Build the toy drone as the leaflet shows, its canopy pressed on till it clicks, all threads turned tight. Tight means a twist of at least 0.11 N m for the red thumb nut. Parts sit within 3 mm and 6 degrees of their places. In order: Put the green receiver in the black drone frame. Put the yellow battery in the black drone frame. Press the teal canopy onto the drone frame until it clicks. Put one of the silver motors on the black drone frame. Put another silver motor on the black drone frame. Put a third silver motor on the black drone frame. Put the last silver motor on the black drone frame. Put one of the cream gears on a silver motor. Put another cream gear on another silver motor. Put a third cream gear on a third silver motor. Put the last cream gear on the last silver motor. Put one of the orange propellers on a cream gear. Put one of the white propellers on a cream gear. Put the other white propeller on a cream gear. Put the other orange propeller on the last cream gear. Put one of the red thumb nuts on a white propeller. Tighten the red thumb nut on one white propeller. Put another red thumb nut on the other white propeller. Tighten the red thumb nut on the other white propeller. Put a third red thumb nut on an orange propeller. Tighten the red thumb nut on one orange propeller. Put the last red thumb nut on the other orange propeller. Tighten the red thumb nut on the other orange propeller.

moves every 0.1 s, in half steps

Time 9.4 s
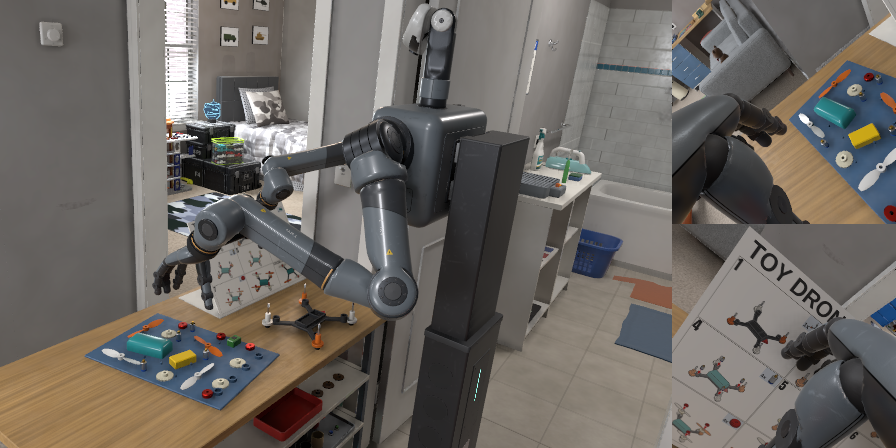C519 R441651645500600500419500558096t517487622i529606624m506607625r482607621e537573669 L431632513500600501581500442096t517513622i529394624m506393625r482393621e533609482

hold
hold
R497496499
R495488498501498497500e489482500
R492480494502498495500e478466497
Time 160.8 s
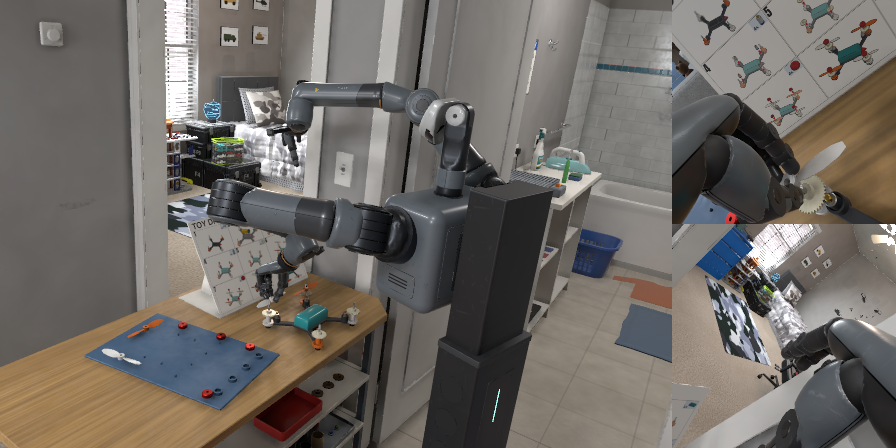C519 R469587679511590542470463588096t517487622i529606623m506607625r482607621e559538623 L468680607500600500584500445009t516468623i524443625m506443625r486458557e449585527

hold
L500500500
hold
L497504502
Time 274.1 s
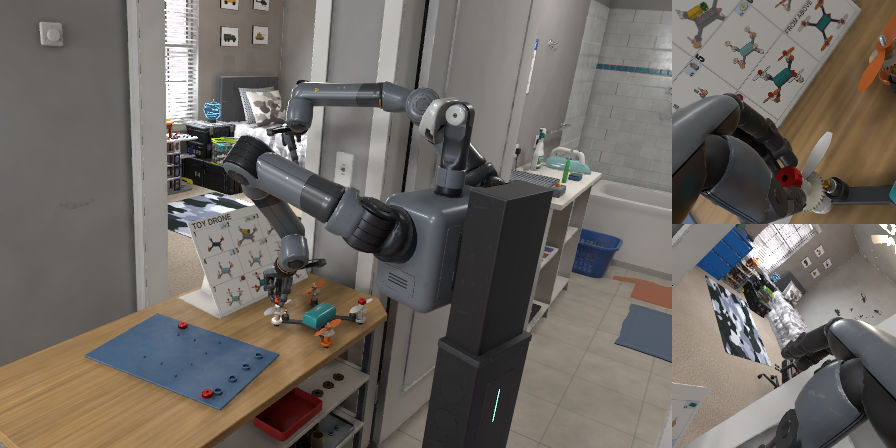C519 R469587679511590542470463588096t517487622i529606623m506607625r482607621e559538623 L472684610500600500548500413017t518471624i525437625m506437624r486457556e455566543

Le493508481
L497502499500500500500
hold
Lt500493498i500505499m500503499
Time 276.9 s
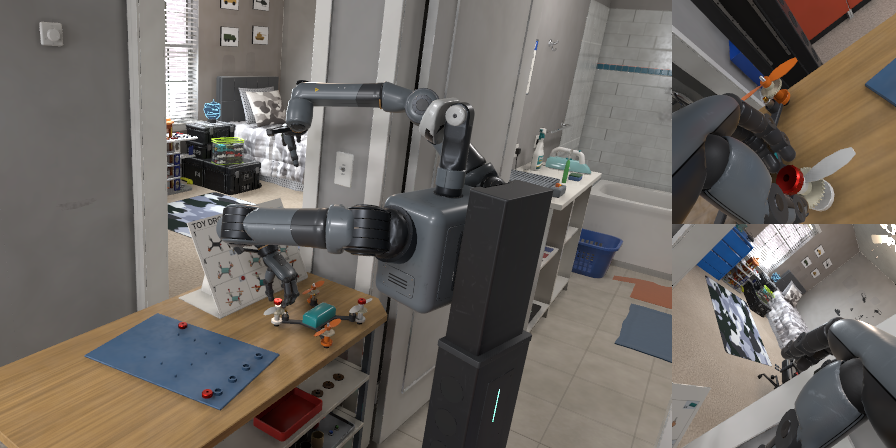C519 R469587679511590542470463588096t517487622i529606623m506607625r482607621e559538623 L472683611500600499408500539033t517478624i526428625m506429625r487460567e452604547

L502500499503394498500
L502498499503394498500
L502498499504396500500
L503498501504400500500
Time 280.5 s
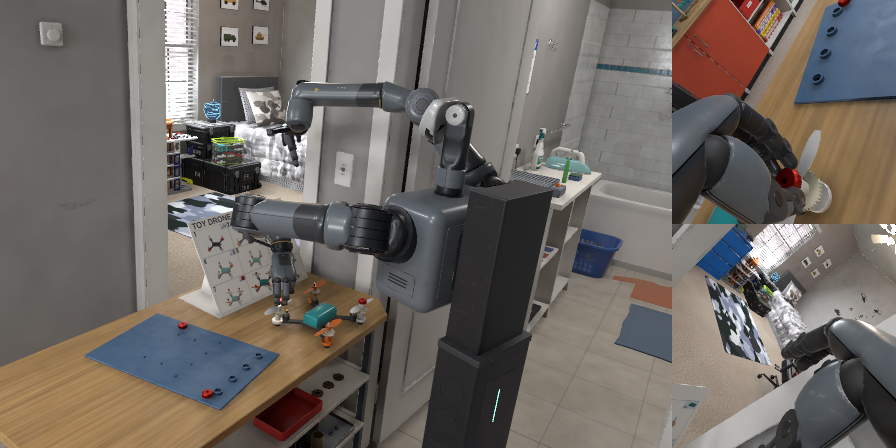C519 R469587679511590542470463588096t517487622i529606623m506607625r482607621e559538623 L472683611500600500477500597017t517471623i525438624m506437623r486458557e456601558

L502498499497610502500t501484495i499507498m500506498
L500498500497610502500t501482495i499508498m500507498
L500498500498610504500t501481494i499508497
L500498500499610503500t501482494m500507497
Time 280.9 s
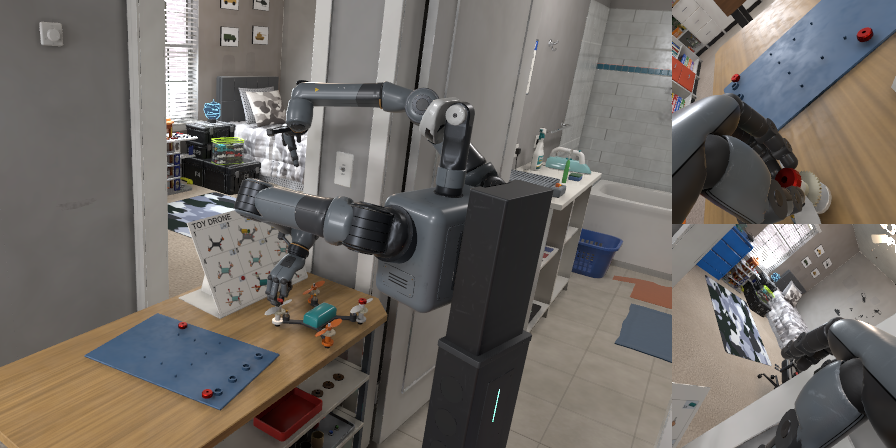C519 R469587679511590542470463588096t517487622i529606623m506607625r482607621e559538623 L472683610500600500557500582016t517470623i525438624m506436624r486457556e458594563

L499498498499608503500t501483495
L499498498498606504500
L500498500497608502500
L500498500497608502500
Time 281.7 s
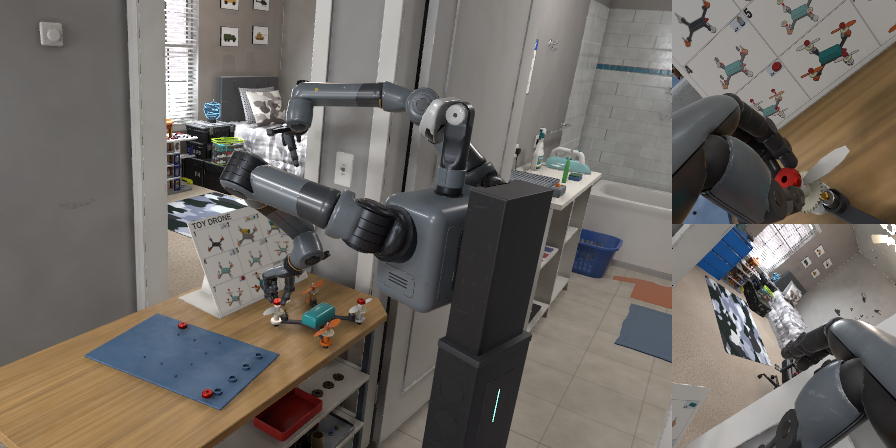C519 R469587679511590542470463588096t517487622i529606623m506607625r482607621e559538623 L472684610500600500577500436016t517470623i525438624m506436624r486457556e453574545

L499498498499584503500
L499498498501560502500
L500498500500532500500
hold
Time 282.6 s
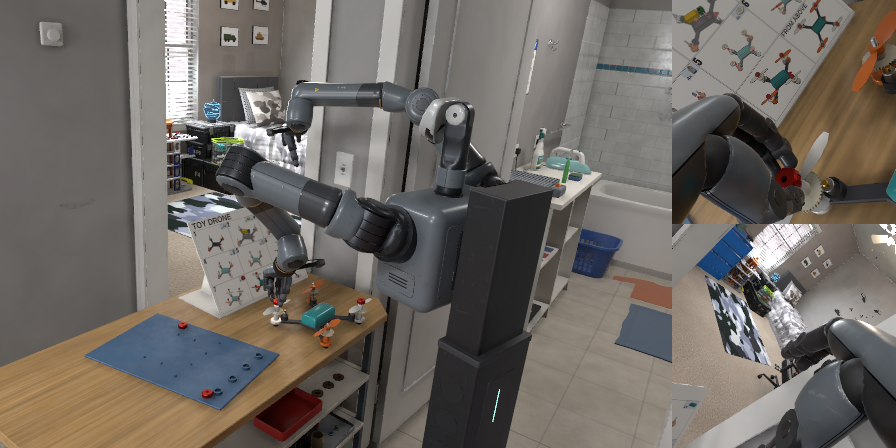C519 R469587679511590542470463588096t517487622i529606623m506607625r482607621e559538623 L472684610500600500548500412016t517470623i525438624m506436624r486457556e453570536

L500500500500492500500t500499500i500501500m500501500
L500498500500482500500t500501500i500499500m500499500
L500498500502468499500t500501500i500498500m500498500
L500500500502456499500t500502500i500498500m500498500e501512523
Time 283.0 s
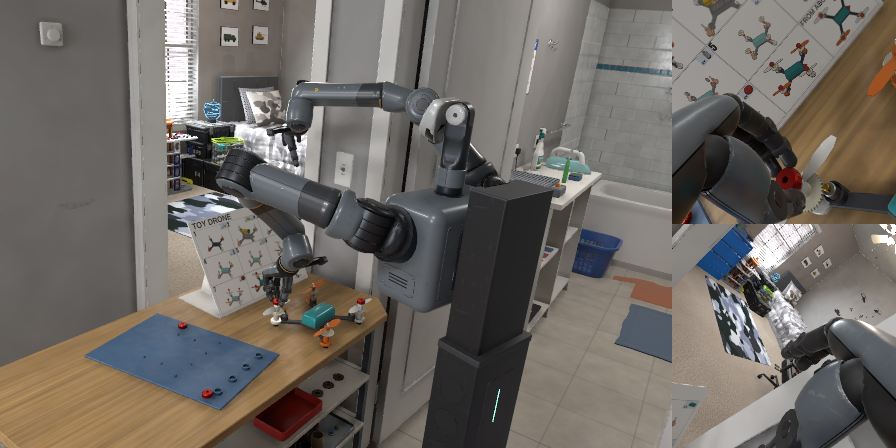C519 R469587679511590542470463588096t517487622i529606623m506607625r482607621e559538623 L472683610500600500563500423021t517472623i525435624m506434624r486457556e452572537

L500500500502448499500t500502500i500497500m500497500
L499500503502426499500t500505500i501494500m500495500r500501504
L501500502502406499500m500496500r500501505e510532569
L501500502502396499500r500501505
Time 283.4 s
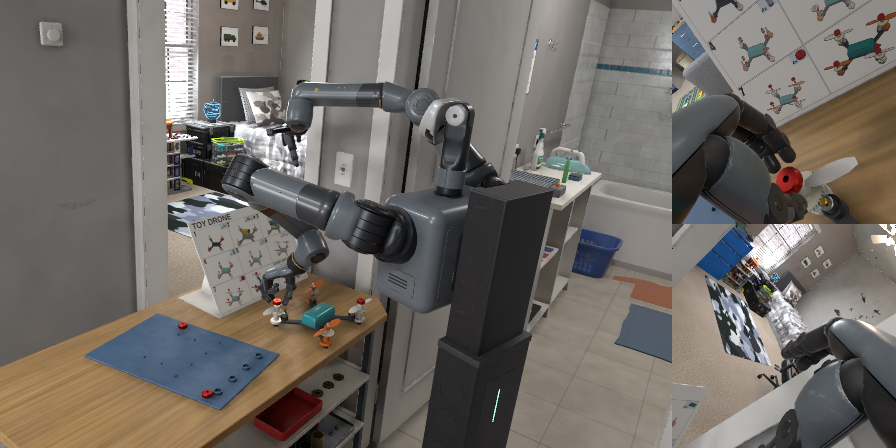C519 R469587679511590542470463588096t517487622i529606623m506607625r482607621e559538623 L472683610500600501593500463030t516476623i526430624m506430624r487458559e453577548

L501500502501394497500t500502500m500499500r500501505
L502502499501394497500r500501505
L500502500502396499500r500501504
L500502500502396499500
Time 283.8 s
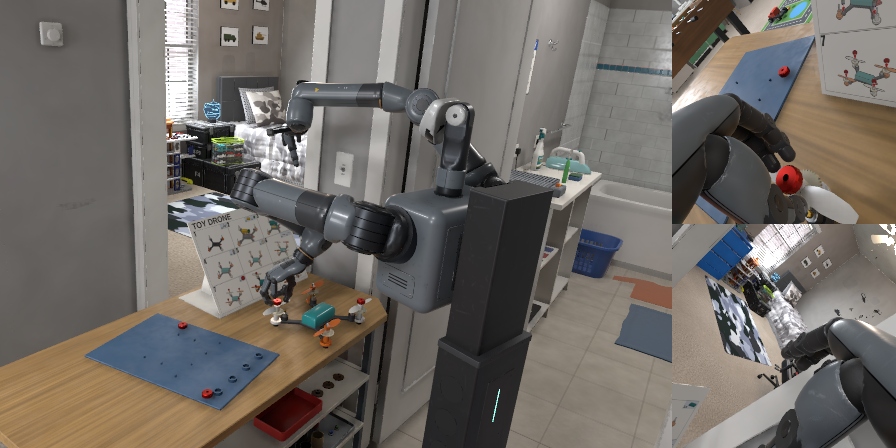C519 R469587679511590542470463588096t517487622i529606623m506607625r482607621e559538623 L471683610500600501586500551032t516478623i526429624m506429624r487460566e456587559

L500500500501396497500r500500501
L500500500501396497500r500500501e508538516
L500502500502396499500
L500502500502396499500
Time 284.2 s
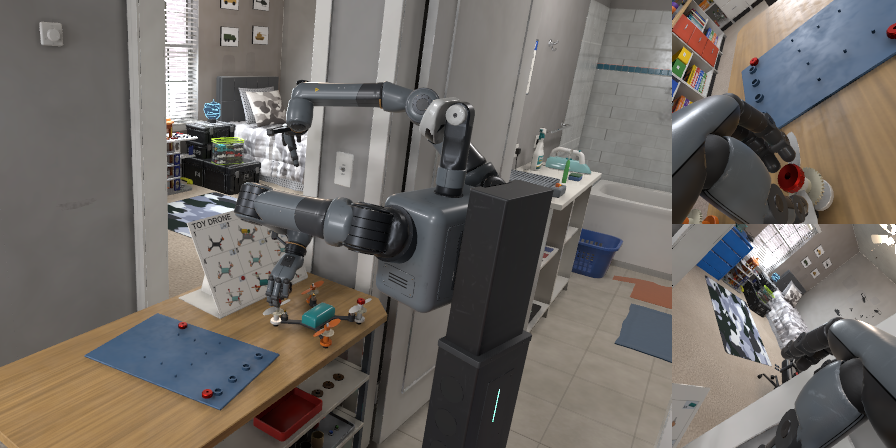C519 R469587679511590542470463588096t517487622i529606623m506607625r482607621e559538623 L472683610499600500523500597032t516478623i526429624m506429624r487460567e458596562

L500502500503396498500
L499500498503396498500
L499500498503396498500
L501502497503396498500
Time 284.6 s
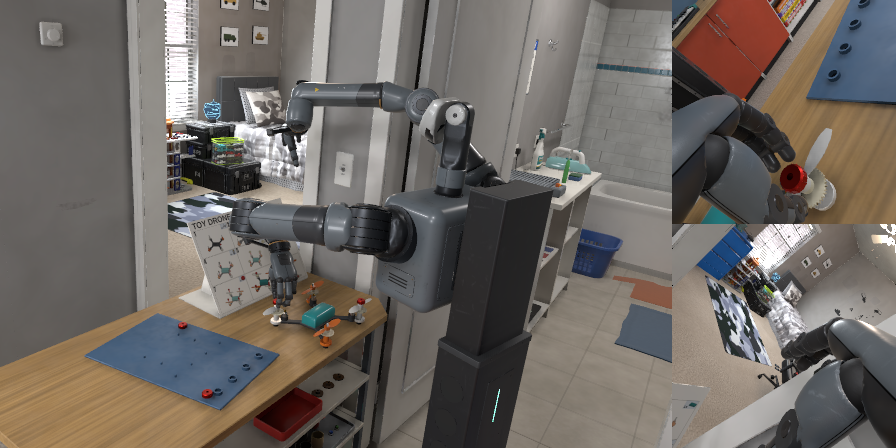C519 R469587679511590542470463588096t517487622i529606623m506607625r482607621e559538623 L472683611500600500446500584032t516478623i526429624m506429624r487460567e456603557

L501502497503396498500
L499500498502396499500
L500500500503396501500e479502421
L502500499504394500500
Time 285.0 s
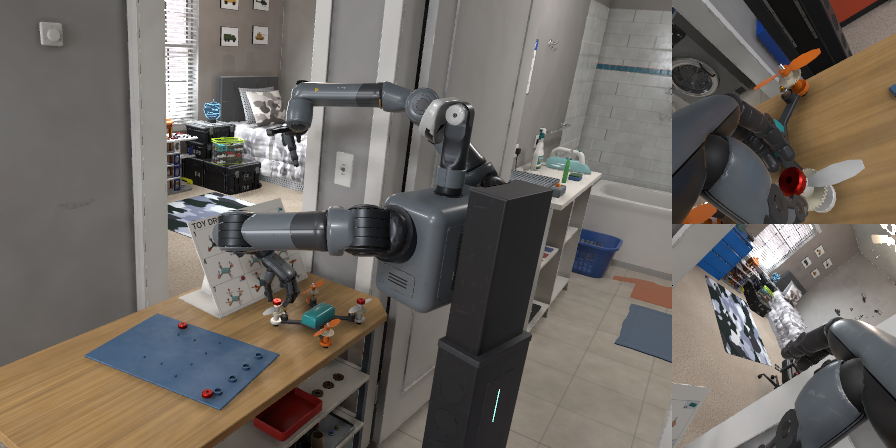C519 R469587679511590542470463588096t517487622i529606623m506607625r482607621e559538623 L472683611499600499402500519032t516478623i526429624m506429624r487460567e451607542

L502500499506394498500
L502500499504396500500
L503500501504400500500
L503498501504418500500
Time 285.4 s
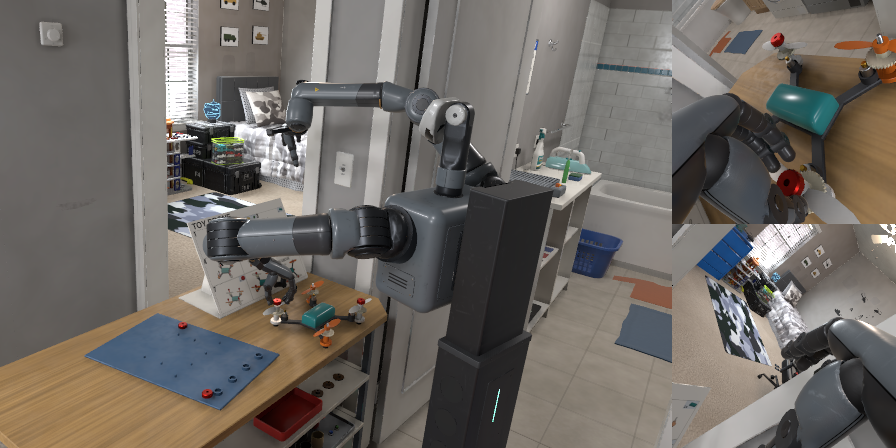C519 R469587679511590542470463588096t517487622i529606623m506607625r482607621e559538623 L472683611500600499412499452032t516478623i526429624m506429624r487460567e449604523

L504498500504442500500
L503498501504470500500
hold
hold
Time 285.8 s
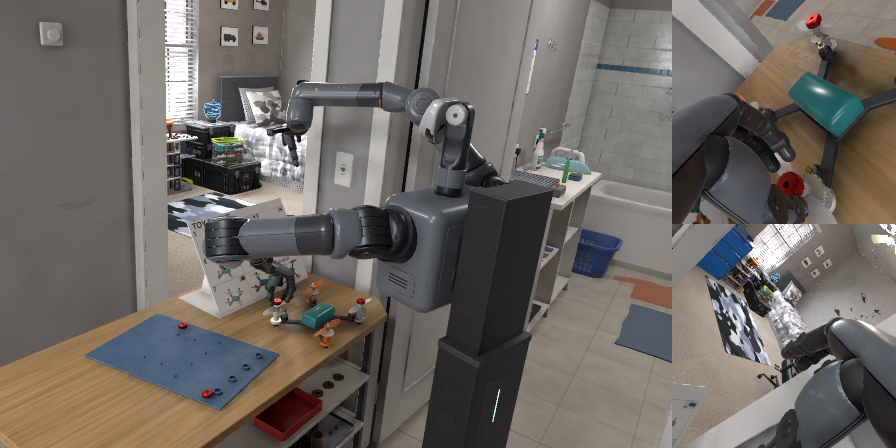C519 R469587679511590542470463588096t517487622i529606623m506607625r482607621e559538623 L473683611501600500429500430033t516478623i526429624m506429624r487460567e449602517

L498500497t500497500i500502500m500502500
L495500496t500495500i500504500m500505500
L496500498
L497500499498502501500t500496500i500504500m500505500
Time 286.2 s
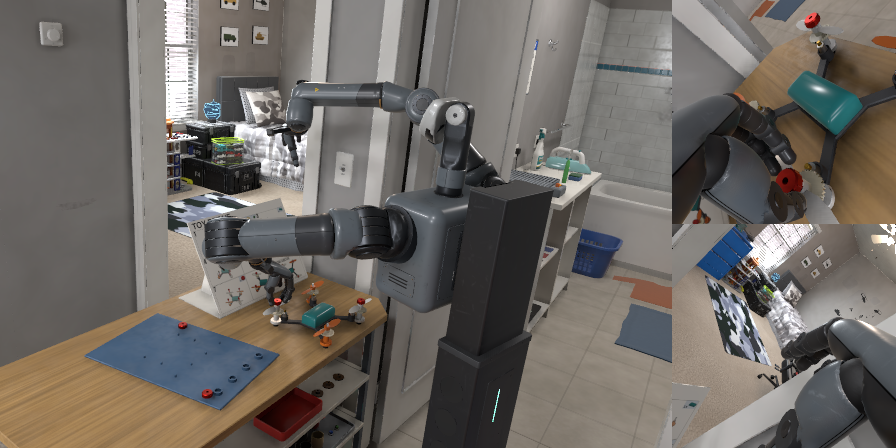C519 R469587679511590542470463588096t517487622i529606623m506607625r482607621e559538623 L472683610501600500429500430025t516474624i525433624m506433624r487460567e449602516

Lt500499500i500504500m500505500
L500500500500502500500t500501500i500504500
Lt501496499i500501500m500501499
L500498500500506500500t502482495i500505498m500506497r500500498
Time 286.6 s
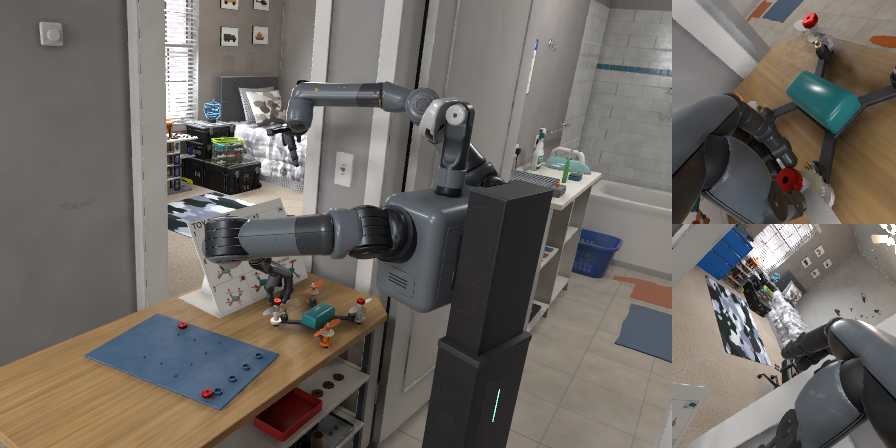C519 R469587679511590542470463588096t517487622i529606623m506607625r482607621e559538623 L472683610500600500427500431020t517473623i525436624m506436624r487460567e449602516

L500500500500524500500t502480494i500506497m500507496r500500497
L500500500500548500500t501485496i500505498m500506497
L502500499498576501500t501484495i499507498m500508497r500500497e497512563
L501500502497598502500t502480493i499510497m500510496r500500497
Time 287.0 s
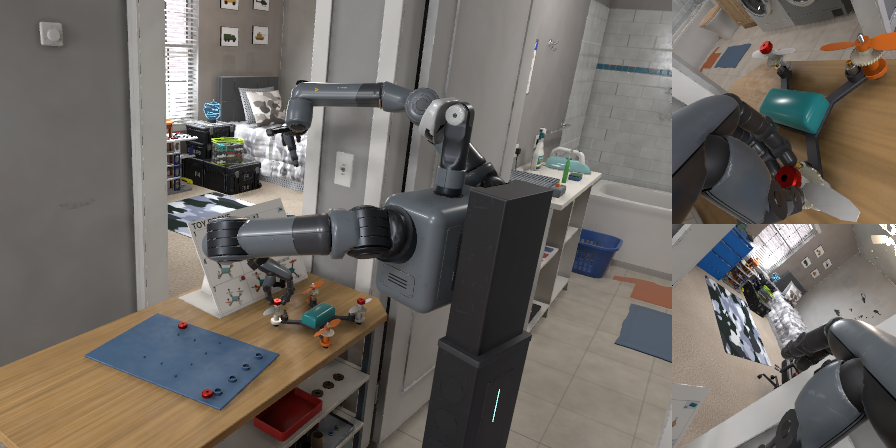C519 R469587679511590542470463588096t517487622i529606623m506607625r482607621e559538623 L471683610500600500408500460017t517470623i525436624m506437623r487460564e449605524

L501498502497606502500t502476491i499511496m500512495
L500498500497608502500t502474490i499512496m500513495r500500497
L500498500497610502500t503472488i499513495m500514494
L500498500497610502500t502473489i499513496m500513494r500500497
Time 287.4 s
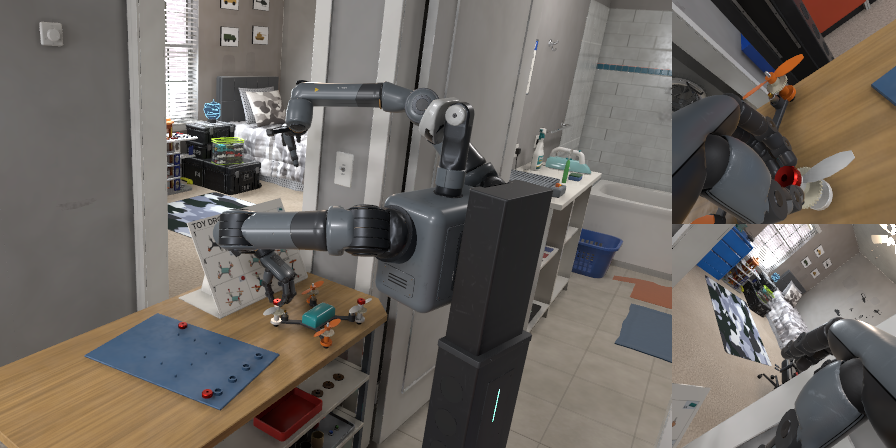C519 R469587679511590542470463588096t517487622i529606623m506607625r482607621e559538623 L471683610501600501413500550016t517469623i525437623m506437624r487460560e451606544

L500498500498608504500t502475490i499512496r500499497
L500498500498608504500t502476491i499511497m500512495
L498498501498608504500t501478492i499510497m500511495r500499499
L498498501498610504500t501480493m500510496r500499499
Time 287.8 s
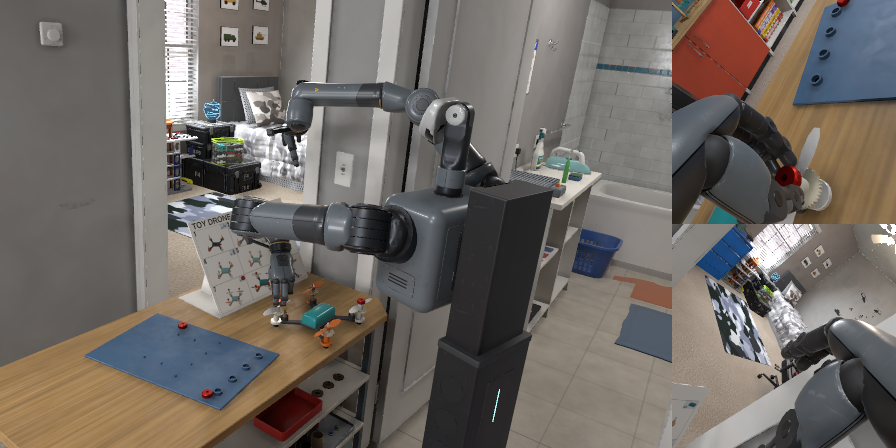C519 R469587679511590542470463588096t517487622i529606623m506607625r482607621e559538623 L471684610501600501477499597016t517469623i525436624m506437624r487458557e456603557

L498498501498610504500t501482494i499509497m500509496
L500496500498608504500t501483494i499508497r500499499
L500496500498608504500i499508498m500508497
L500498500498608504500t501484495
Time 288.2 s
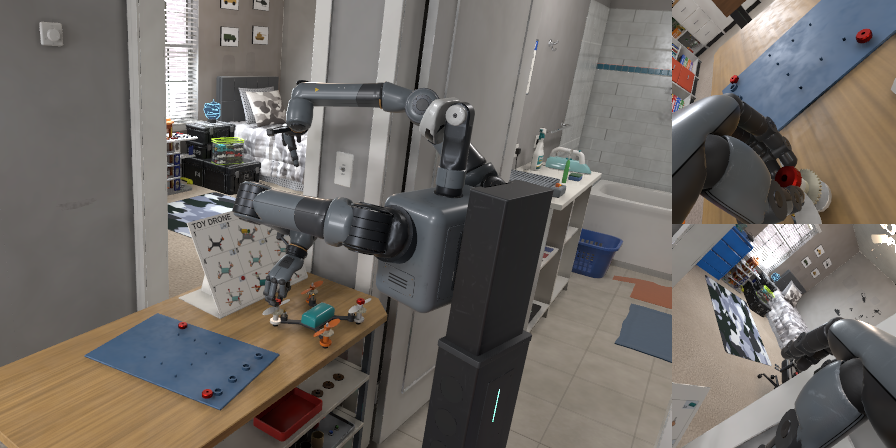C519 R469587679511590542470463588096t517487622i529606623m506607625r482607621e559538623 L471684610500600500557500582016t517470623i525436624m506437624r486457556e457595561

L500498500498608504500t501481493i499509497m500509496
L500498500497608502500
L499496498498606501500t501479493i499511497m500512496e490450469
L501496497498606501500
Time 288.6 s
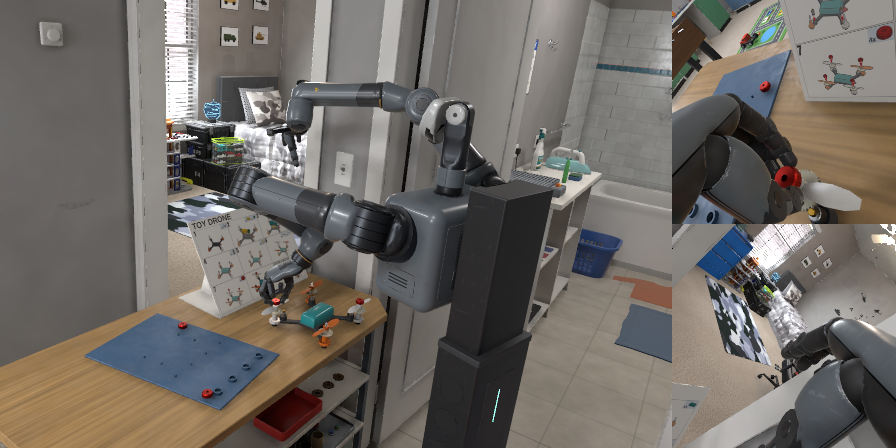C519 R469587679511590542470463588096t517487622i529606623m506607625r482607621e559538623 L470684610500600500599500513016t517470623i525437624m506437624r486457556e455585556

L501498497498608501500t501478493i499512497
L501500497498608501500
L502498499499606503500t501481494i499509497m500510496
L501498497499602503500t501484495i500507497m500508496
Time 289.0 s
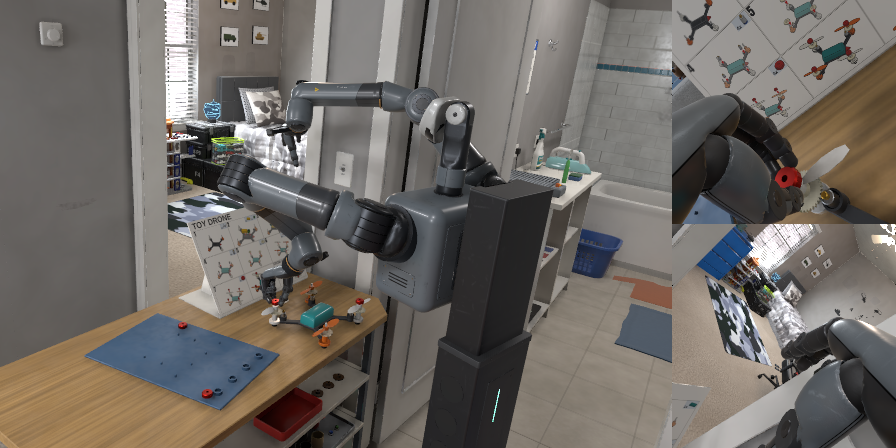C519 R469587679511590542470463588096t517487622i529606623m506607625r482607621e559537623 L471684610500600500577500436016t516470623i525437624m506437625r486457556e452576543

L501498497498584501500t501487496i500506498m500507497
L500498500498560501500t501489497m500506497e503474467
L500498500500532500500t501488497m500508497
Lt501486497i499507498m500509497
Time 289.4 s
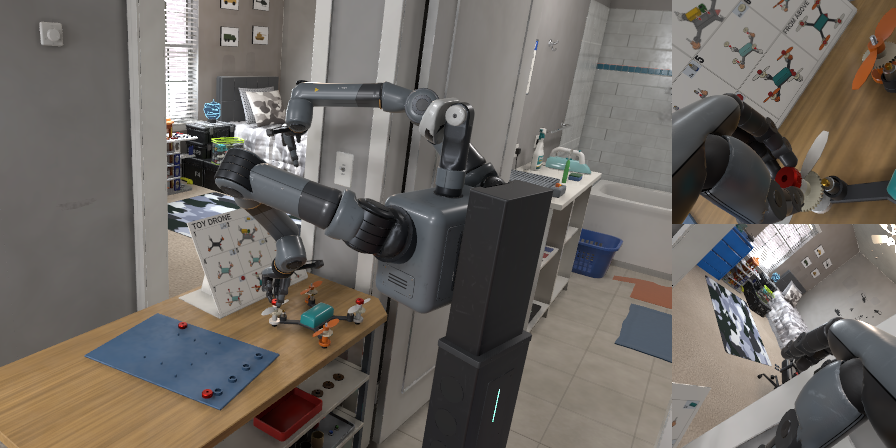C519 R469587679511590542470463588096t517487622i529606623m506607625r482607621e559538623 L471684609499600500547500412017t516470623i525437624m506437624r486457556e452571535

Lt501485496i499508498
hold
L500500500t501490497i500505498m500507497
L500500500500498500500t500497499i500502499m500502499
L500498500500492500500t500501500i500499500m500499500
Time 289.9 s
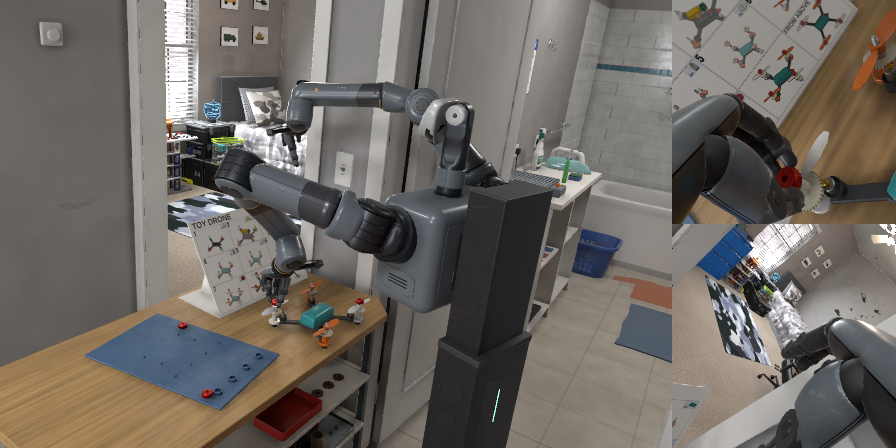C519 R469587679511590542470463588096t517487622i529606623m506607625r482607621e559538623 L471684609500600500549500413018t516471623i525436624m506436625r486457556e452571534

L500498500500480500500t500501500i500499500
L501498502502468499500t500502500i500498500m500498500
L501500502502458499500t500502500i500497500m500498500
L501500502502448499500t500505500i501494500m500494500r500501502
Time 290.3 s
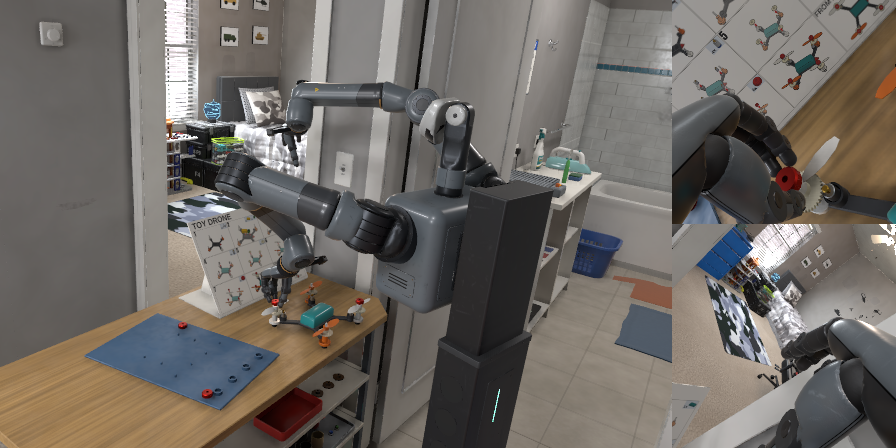C519 R469587679511590542470463588096t517487622i529606623m506607625r482607621e559538623 L471684609500600500570500429023t516473623i525433624m506433625r486457556e452573537

L499500503502426499500r500501505e504522552
L500500500501404497500t501504500r500503506
L501500502502396499500r500502506
L501500502502394499500r500501505
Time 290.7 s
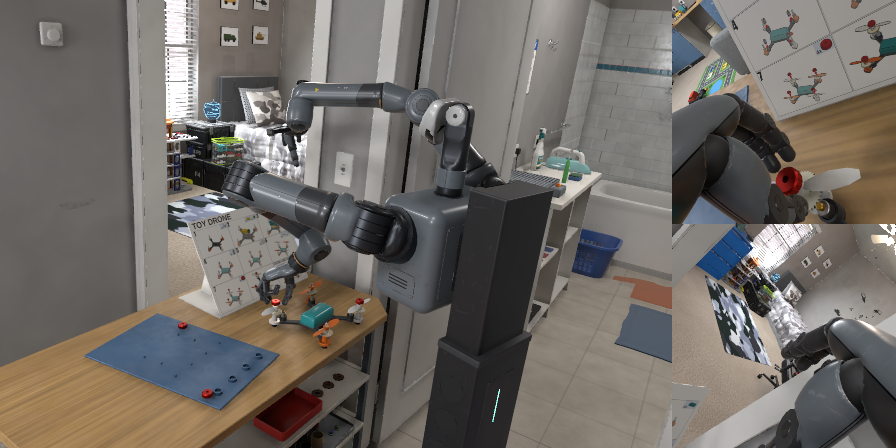C519 R469587679511590542470463588096t517487622i529606623m506607625r482607621e559538623 L471684610500600501600500493032t517478623i526429624m506429625r487460563e453580550

L500500500501394497500r500500504e516538556
L500500500501396497500
L501500502502396499500
L500502500502394499500
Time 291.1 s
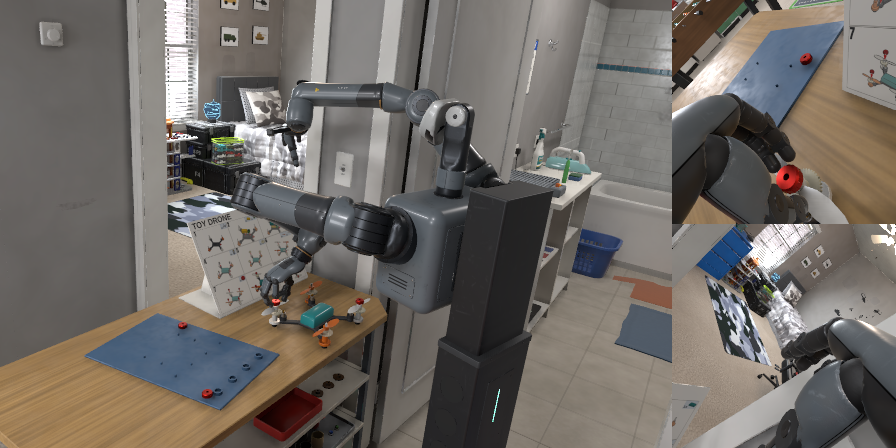C519 R469587679511590542470463588096t517487622i529606623m506607625r482607621e559538623 L471683610500600501574500567032t517478623i526429624m506429625r487460566e456590560

L500502500501396497500r500500501
L500500500501396497500
L499500498502396499500
L499502498502396499500
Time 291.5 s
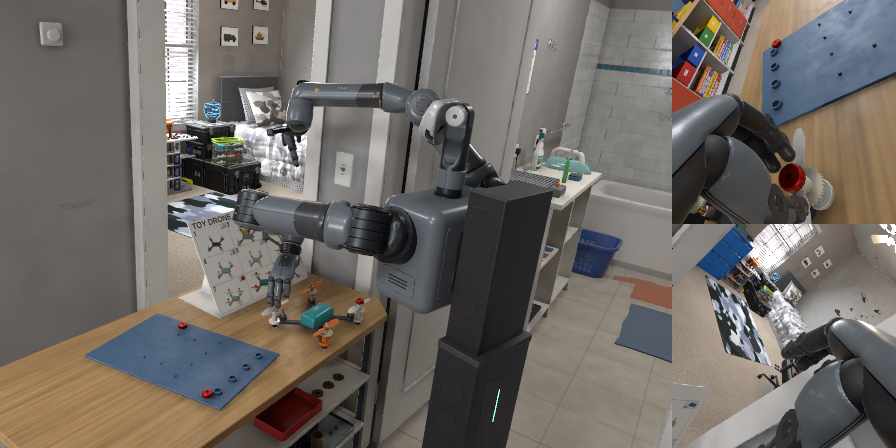C519 R469587679511590542470463588096t517487622i529606623m506607625r482607621e559538623 L471683610500600500503500600032t517478623i526429624m506429625r487460567e457599561

L499502498502396499500
L499500498503396498500
L499500498504396500500
L502500499503396498500
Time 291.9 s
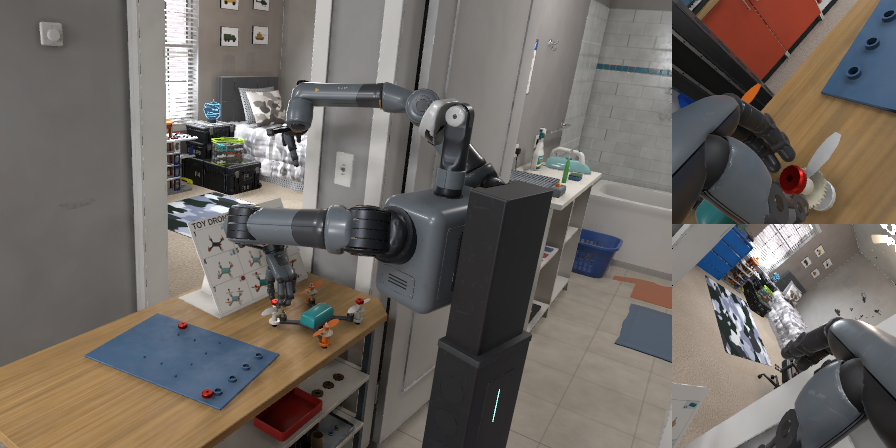C519 R469587679511590542470463588096t517487622i529606623m506607625r482607621e559538623 L471683610500600500430500571032t517478623i526429624m506429625r487460567e454606553

L502500499503396498500
L502502499504396500500e479500418
L502502499504396500500
L502500499503396498500
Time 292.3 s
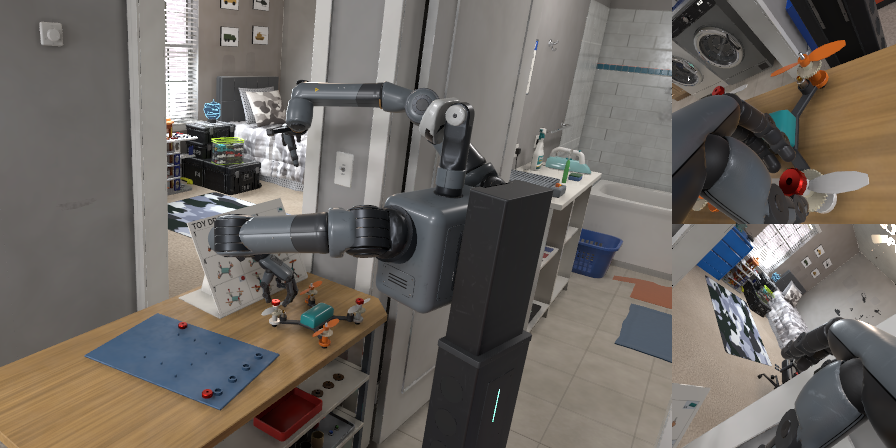C519 R469587679511590542470463588096t517487622i529606623m506607625r482607621e559538623 L471683610500600499400500499032t517478623i526429624m506429625r487460567e450607536

L502500499504396500500
L502498499504398500500
L503498501504416500500
L503498501504442500500
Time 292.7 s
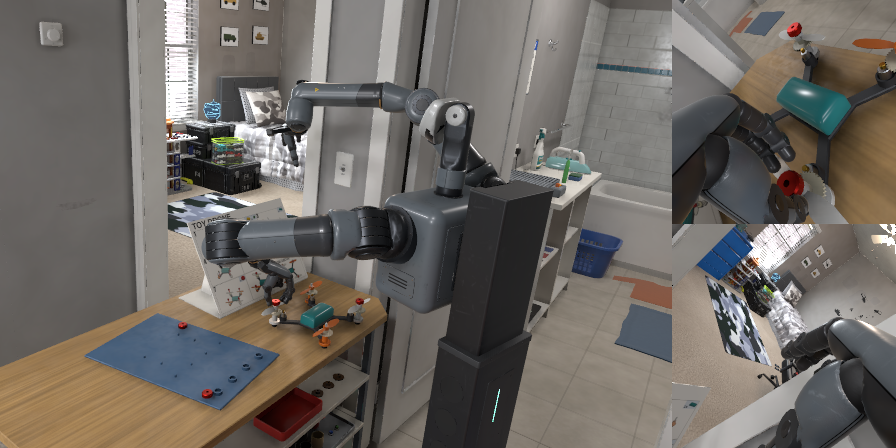C519 R469587679511590542470463588096t517487622i529606623m506607625r482607621e559538623 L472683610500600499423500436033t517478623i526429624m506429625r487460567e449604519

L503498501504470500500
hold
hold
hold
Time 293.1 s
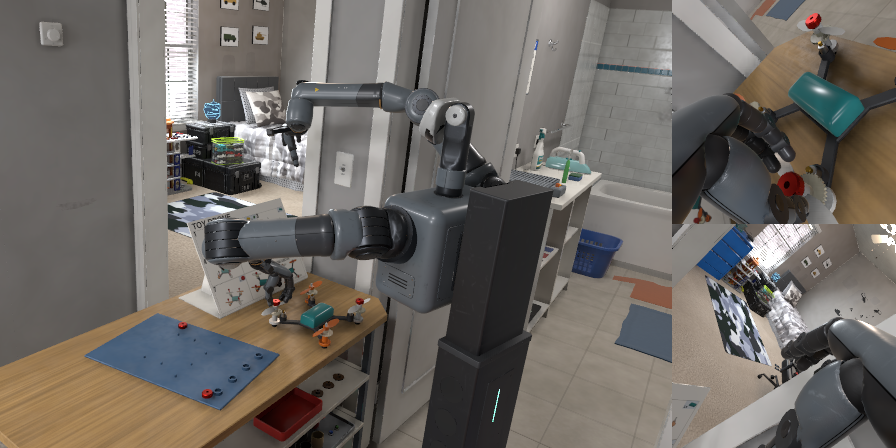C519 R469587679511590542470463588096t517487622i529606623m506607625r482607621e559538623 L472683610500600500429501429033t517478623i526429624m506429625r487460567e450603516

L498500497t500497500i500502500m500504499
L494502494498502501500t500495500i500504500m500506499
Lm500506500
L498500501500502500500t500496500i500504500m500505500
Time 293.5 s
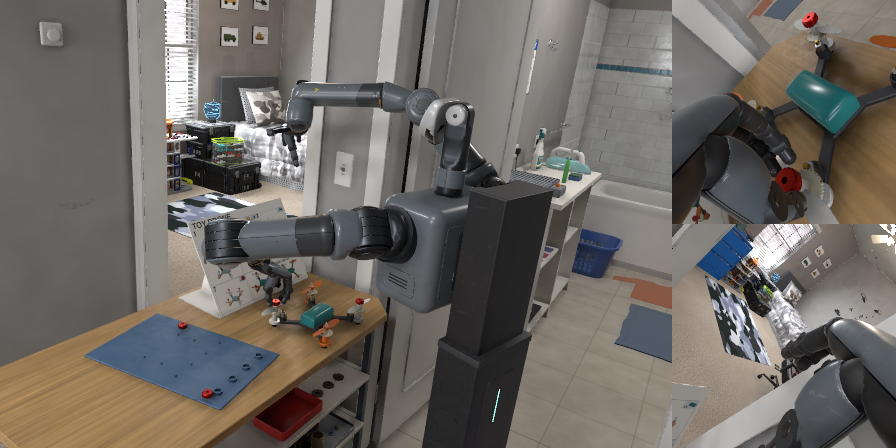C519 R469587679511590542470463588096t517487622i529606623m506607625r482607621e559538623 L471683610500600500428500430024t517474623i525433624m506435625r487460567e450603515

Lt500496500i500504500
L500500500500502500500t500499500i500504500
Lt500493498i500502499m500503498r500500499
L500500500500504500500t502479493i499508497m500510495r500500497
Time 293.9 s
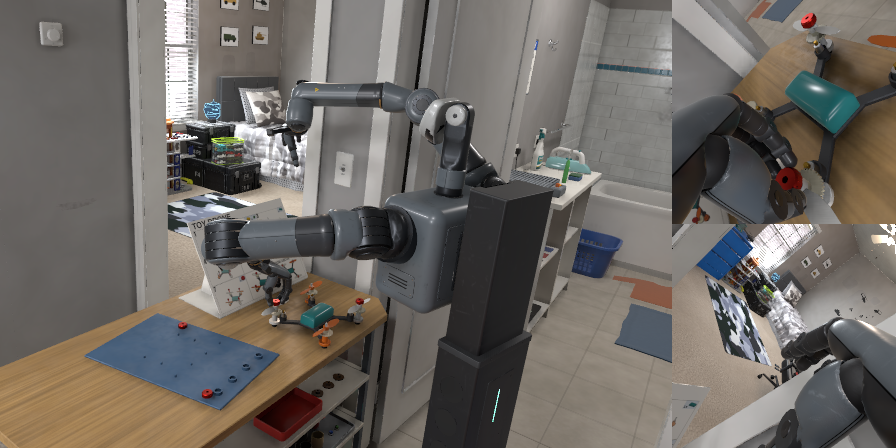C519 R469587679511590542470463588096t517487622i529606623m506607625r482607621e559538623 L471683610500600500427500431019t517472623i525436624m506437624r487460566e450603516

L500500500500524500500t502475491i499509497m500512495
L500500500498548501500t502477492r500500497
L501500502498576501500t502476492i499511497m500513495r500500497
L501500502498598501500t502474490i499512496m500514494r500500497
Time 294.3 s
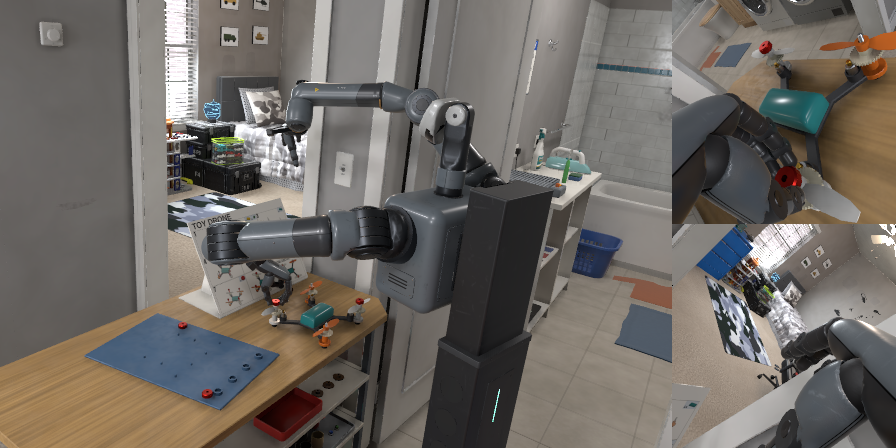C519 R469587679511590542470463588096t517487622i529606623m506607625r482607621e559538623 L470683609500600500405500469016t517470623i525437624m506438624r487460562e449606523

L500500500497608502500t503473489i499512496m500514494r500500497
L500500500497608502500t502475491i499511497m500513495r500500497
L500500500497608502500t502478492i499509497m500512495
L500500500497610502500t501480493i499508497m500511496r500499498
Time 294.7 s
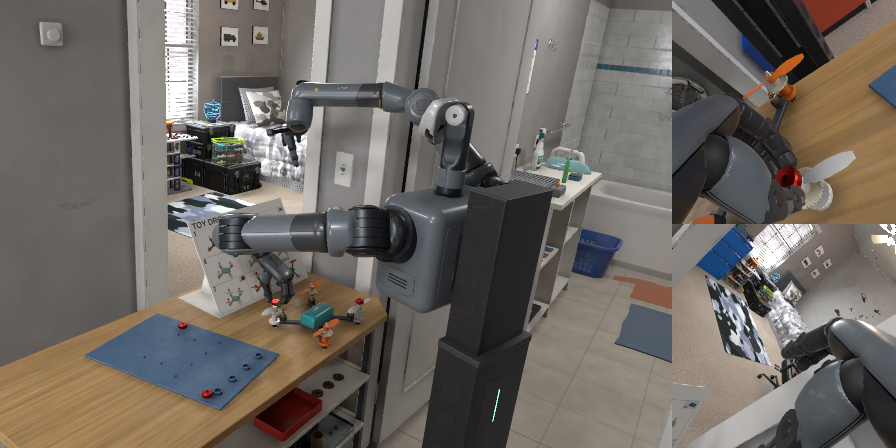C519 R469587679511590542470463588096t517487622i529606623m506607625r482607621e559538623 L470683609501600501413500549016t518470623i525437624m506438624r487460559e451608542

L500500500496610505500t501482494i499507498m500509497r500499498
L500500500496610505500t501484495i500506498m500508497
L500498500498610504500t500485495i500505498r500499499e517466553
L500498500498608504500t500486496m500507497
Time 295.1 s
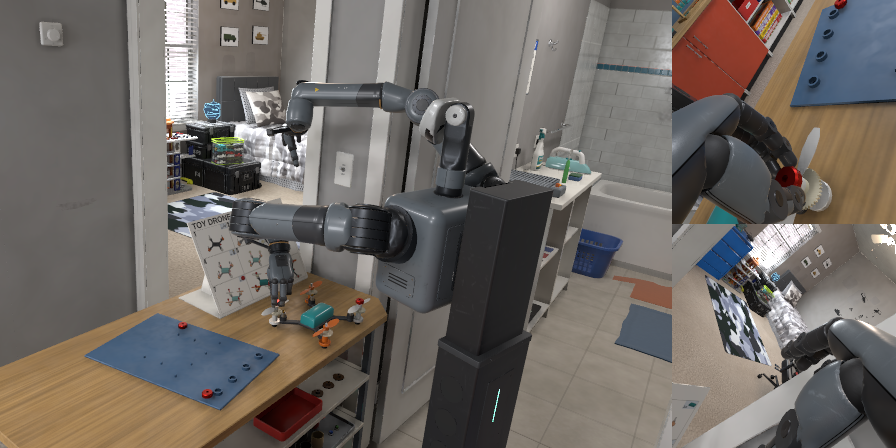C519 R469587679511590542470463588096t517487622i529606623m506607625r482607621e559538623 L470684610500600501478499597017t518470623i525437624m506437624r487459557e455603557

L499500498498608504500i500505499r500499499
L499498498497610502500t501483494i499507498m500509496r500499499
L498498501497610502500t501480493i499508498m500510496
L498498501498608504500
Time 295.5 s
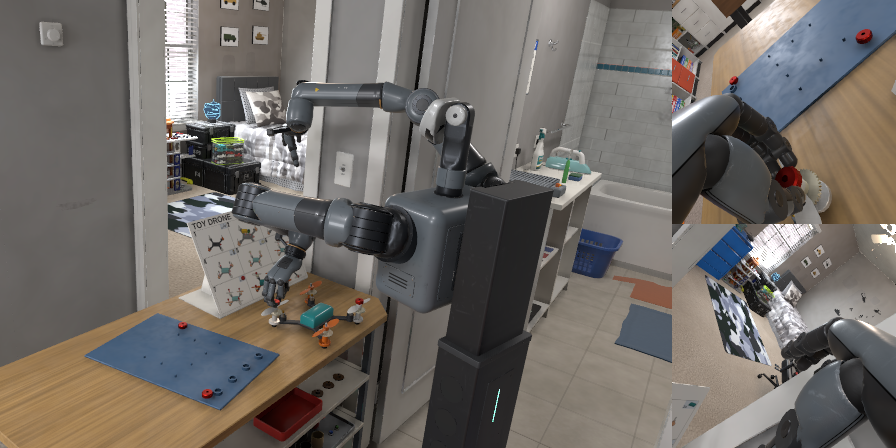C519 R469587679511590542470463588096t517487622i529606623m506607625r482607621e559538623 L470684609500600500558500582016t518470623i525437624m506438624r486458556e457595560

L499498498499606503500
L499498498498606501500
L500498500497608502500t500482494
L502498499498608504500
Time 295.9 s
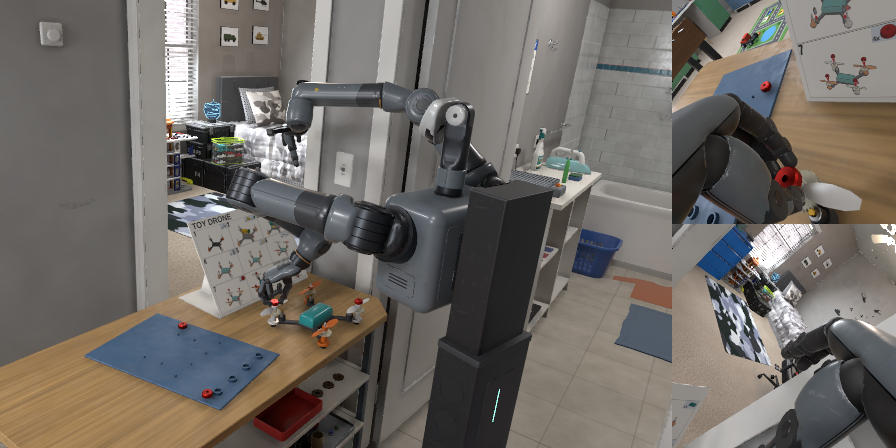C519 R469587679511590542470463588096t517487622i529606623m506607625r482607621e559538623 L469684609500600500599500513016t518470623i525437624m506437624r486457556e454586555

L502498499499608503500
L501500497498606501500
L501500497498606501500t501483495i500507498m500509496e490458428
L501500497498604501500
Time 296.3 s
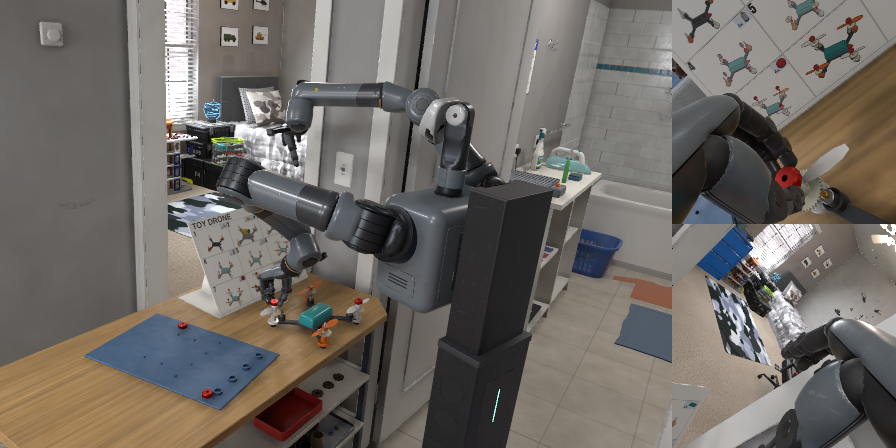C519 R469587679511590542470463588096t517487622i529606623m506607625r482607621e559538623 L470684609500600500577500436016t517470623i525437624m506437624r486457556e452577541

L501500497498584501500t500484495
L499500498498560501500
L499500498500532500500
Lm500510496
